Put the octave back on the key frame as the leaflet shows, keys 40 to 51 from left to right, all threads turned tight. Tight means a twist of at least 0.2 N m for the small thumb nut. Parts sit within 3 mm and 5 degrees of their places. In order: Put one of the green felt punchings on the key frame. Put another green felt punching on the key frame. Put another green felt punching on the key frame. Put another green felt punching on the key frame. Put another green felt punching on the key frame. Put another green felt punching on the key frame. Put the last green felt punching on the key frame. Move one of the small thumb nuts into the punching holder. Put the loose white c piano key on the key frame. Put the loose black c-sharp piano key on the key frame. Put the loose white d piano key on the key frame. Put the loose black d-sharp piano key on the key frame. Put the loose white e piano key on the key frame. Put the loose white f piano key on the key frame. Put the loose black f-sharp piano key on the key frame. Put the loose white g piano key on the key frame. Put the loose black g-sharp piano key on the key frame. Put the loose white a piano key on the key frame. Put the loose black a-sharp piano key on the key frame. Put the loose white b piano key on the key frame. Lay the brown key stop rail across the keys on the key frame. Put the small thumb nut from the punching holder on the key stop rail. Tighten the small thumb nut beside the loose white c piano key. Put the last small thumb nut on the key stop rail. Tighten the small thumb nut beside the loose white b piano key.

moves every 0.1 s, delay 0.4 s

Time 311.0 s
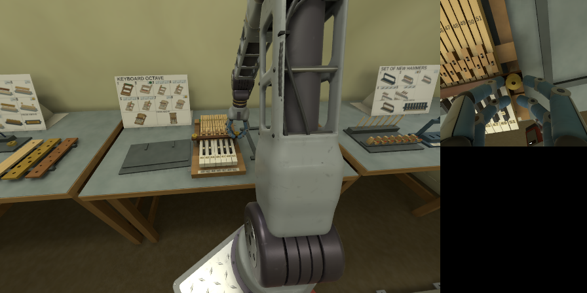C542 R522612395499600493600500499030t518477646i518524646m482514643r482486643e527487329 E465543

R503500508500439500500r500498500
R501500509500439500500m500501500
R500500508500439500500
R498501508500439500500
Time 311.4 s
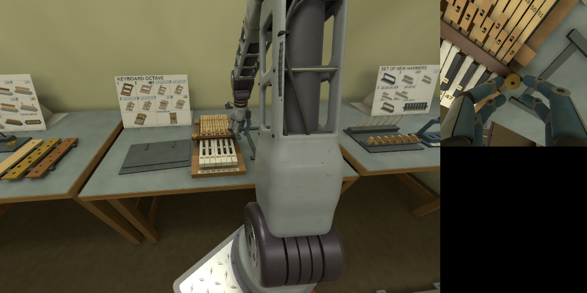C542 R525612396505600496563500578031t518477646i518524646m482522646r482478646e527487329 E465543

R496500507500439501500
R494500506500441501500
R494500505500442501500
R493500503500442500500
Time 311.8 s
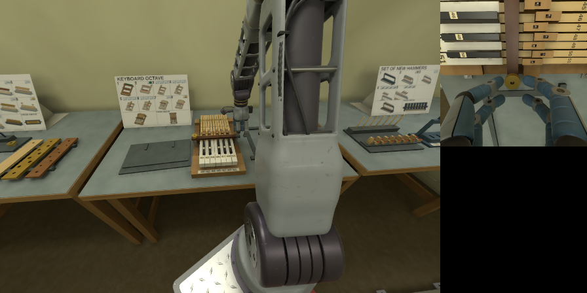C542 R526612400507600501479500598031t518476646i518524646m482523646r482476646e527487330 E465543

R492500502500442500500
R492499500500442501500
R492500499500442501500
R493500497500442500500
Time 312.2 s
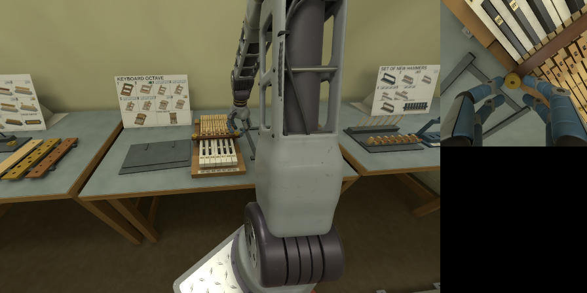C542 R524612403503600506411500546031t518476646i518524646m482523646r482476646e527487329 E465543

R493500495500441500500
R495500494500441501500t500503500i500496500m500497500r500503500
R496500493500441501500t500504500m500496500r500504500
R498500495500457500500t500504500i500495500
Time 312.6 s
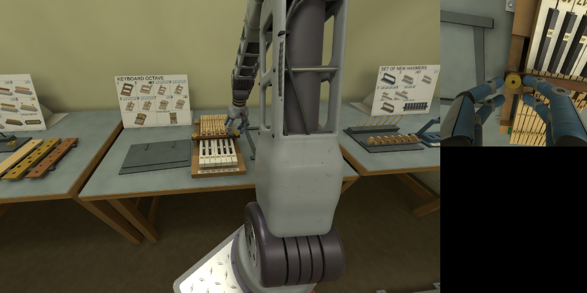C542 R520612403497600506407499464031t518476646i518524646m482523646r482476646e527487329 E465543

R499500497500480500500t500504500i500499500m500496500r500504500
Rt500503501i500501500m500496501r500504501
Rt500503499i500493498m500495499r500505499
R500500500500501500500t500509496i500483494m500487495r500513495
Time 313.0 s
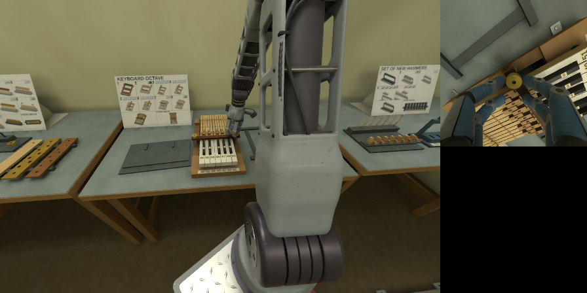C542 R518612400493600502467500406027t518479646i518521646m482521646r482478646e527487329 E465543

R501500502500518500500t500515493i500475490m500480490r500520490
R502500506500542500500
R504500507500556500500t501517494i500475490m500488495r500512495
R505500507500559499500t501517493i500476490
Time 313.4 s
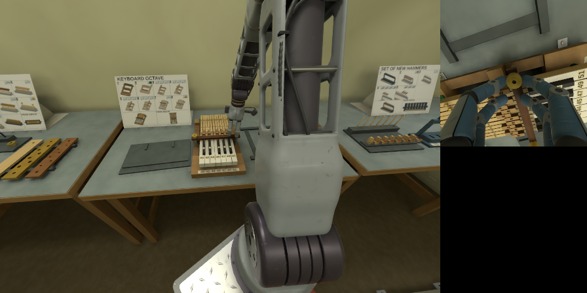C542 R518612400493600501484500401024t518482647i518521647m482517647r482483647e527487329 E465543

R507499505500559499500
R507500504500558500500t500515494i500477491m500492497r500508497
R508500502500558500500t500512495i500481493m500495498r500505498
R508500500500558499500t500511496i500484494m500497499r500503499
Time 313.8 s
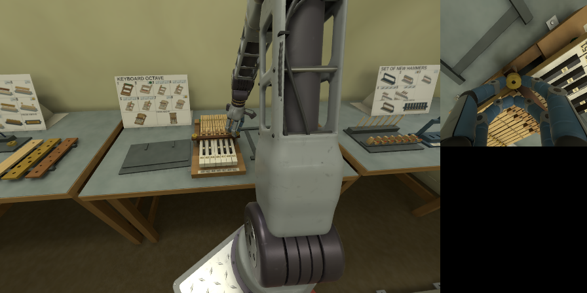C542 R519612402494600504439499421020t518483646i518518646m482506641r482494641e527487330 E465543

R507500498500558499500t500509497i500486496m500499500r500501500
R507500497500558499500i500487496m500499500r500500501
R506500495500559500500t500508497i500489496m500501500r500499500
R505500494500560500500i500490497m500502501r500498501
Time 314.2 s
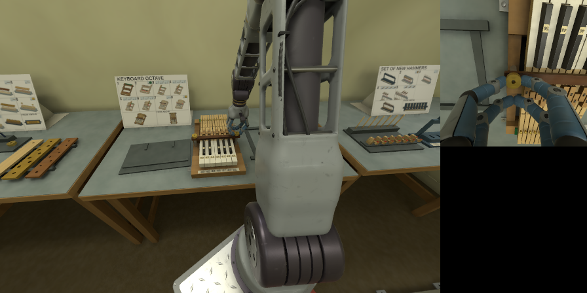C542 R522612403499600506400499495020t519483646i518518646m482506642r482494642e527487330 E465543

R504500493500561499500t500507498i501492498m500503501r500497501
R502500492500561499500
R500500491500562500500i501492497m500501500r500499500
R498500492500562500500i501492497
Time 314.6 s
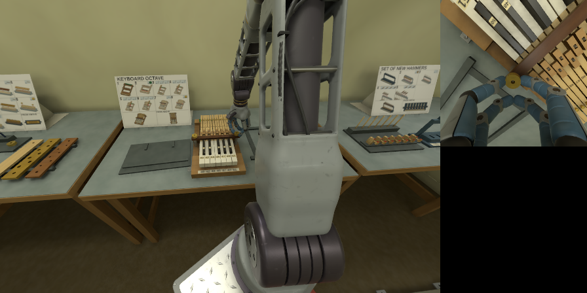C542 R525612402505600504430500572021t519481647i518518646m482507643r482492643e527487330 E465543

R496500492500561499500
R494500493500561499500
R493500495500561500500t500510497i501491497m500499500r500501500
R492500497500561500500t500509497i501490497
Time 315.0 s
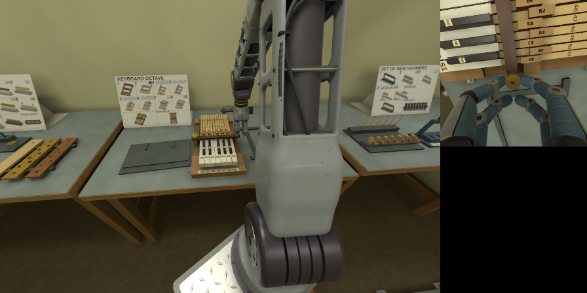C542 R526612398507600499512500599021t518481647i518518647m482509644r482490644e527487329 E465543

R491500498500562500500t500508497i501490497
R491500500500562499500t500507497i501491497m500501500r500499500
R492500502500561499500t500506498i501492497m500502500r500498500
R492500504500561500500t500505498i501493498m500503501r500497501
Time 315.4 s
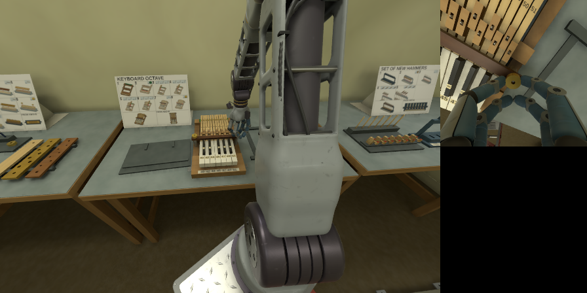C542 R524612395504600494585500552021t518481647i518518647m482509644r482490644e527487330 E465543

R493500506501561500500t500503499i501495499m500501501r500499501
R494500507500561499500t500501500i500499500m500499500r500501500
R496500506500552500500t500499500i500499500
R498501503500529500500i500500499m500499499r500501499
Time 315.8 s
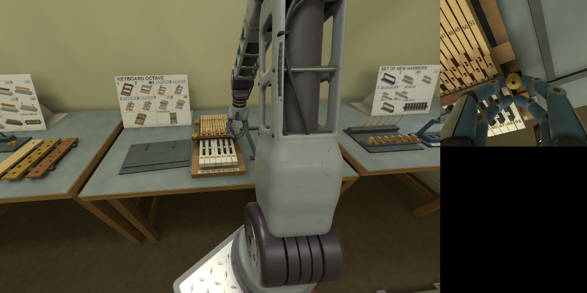C542 R521612395498600493594500466021t518482647i518519647m482509644r482490644e527487330 E465543

R500500500500500500500t500498500m500501500r500499500
R502500496500469500500t500498500i500501500m500502500r500498500
R504500494500448500500t500496500i500504500m500505500r500495500
R506500494500440501500i500505500m500510502r500491502
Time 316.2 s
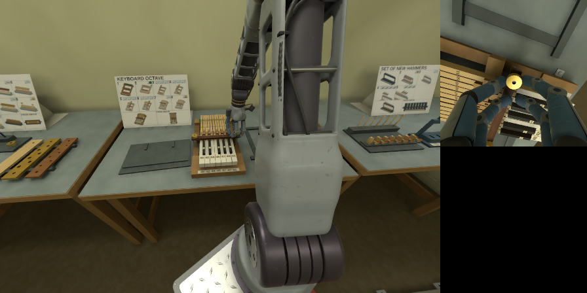C542 R518612397493600497536500407023t518481647i518520647m482509644r482490644e527487330 E465543

R507500495500439501500i500503500m500511502r500490502
R508500497500439500500t501499500i500500499m500509502r500492502
R508500499500439500500i500499500r500495501
R508500501500439501500m500503501r500497501
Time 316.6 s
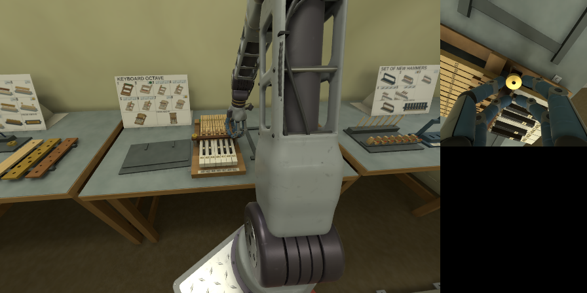C542 R519612396495600495565500424027t518479647i518522647m482511644r482488644e527487330 E465543

R508500502500439501500
R508500504500439500500
R506500506500439500500r500499500
R504500507500439500500
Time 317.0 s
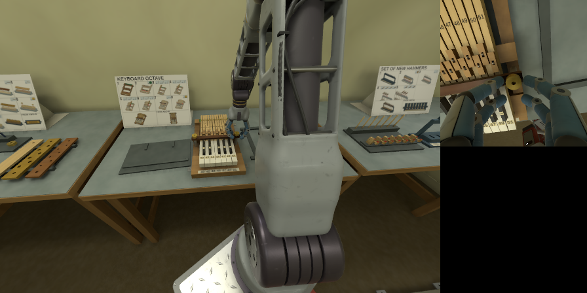C542 R522612395500600493600500503032t518476647i518524647m482521646r482479646e527487330 E465543

R503500508500439500500
R501500508500439500500
R499500508500439501500
R498500508500439501500
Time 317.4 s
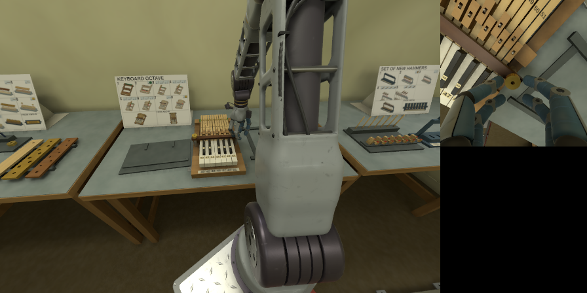C542 R525612397505600496560500580032t519476647i518524647m482523646r482477647e527487330 E465543

R497500508500440500500
R494500506500441500500
R493500505500441500500
R493500503500441500500
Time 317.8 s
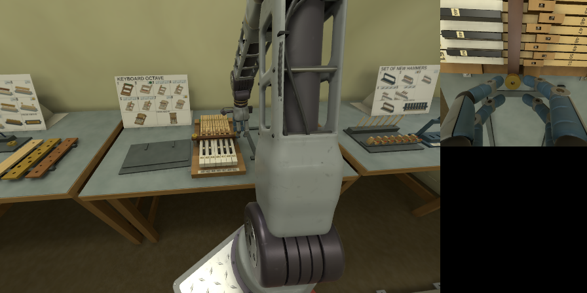C542 R526612400506600502474500597032t519476647i518524647m482523646r482477647e527487329 E465543

R492500502500442501500
R492500499500442501500
R492500498500442500500
R493500496500442500500
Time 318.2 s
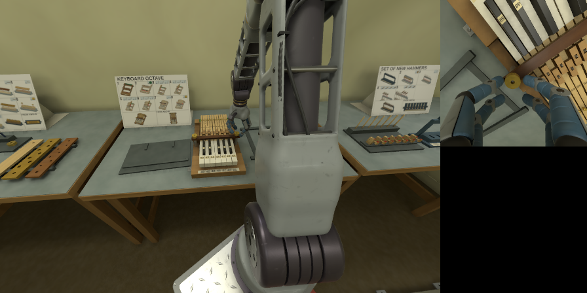C542 R524612403503600506409500542032t519476647i518524647m482523646r482477647e527487330 E465543

R493500495500442501500t500502500i500498500m500499500r500501500
R495500493500441501500t500505500i500494500m500495500r500505500
R497500493500442500500t500505500
R498500495500461500500t500505500i500494500m500495500r500505500
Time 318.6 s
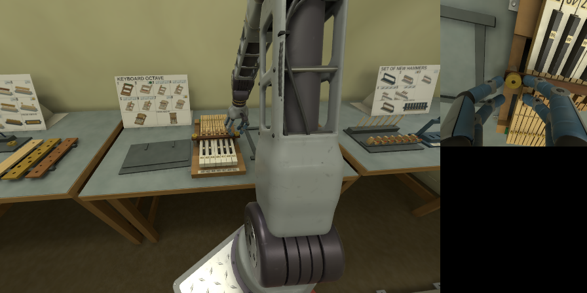C542 R520612403497600506409500459032t519476647i518524647m482523646r482477647e527487329 E465543

Rt500503499i500495498m500497499r500503499
Rt500508497i500486495m500489496r500511496
R500500500500500500500t500514494i500478490m500481492r500519492
Rt500515493i500476489m500480491r500520491
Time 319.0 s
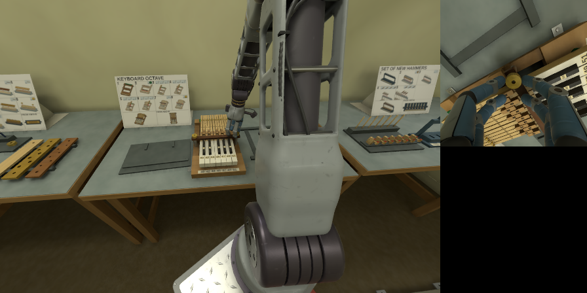C542 R518612400493600502471500404024t519480647i518520647m482520647r482480647e527487329 E465543

R501500501500502500500t500514494i500477490m500488494r500512494
R502500503500521500500t500513494i500479491m500494497r500506497
R503499506500544499500t500512495i500480492m500495498r500505498
R504499507500556499500i500481492m500496498r500504498
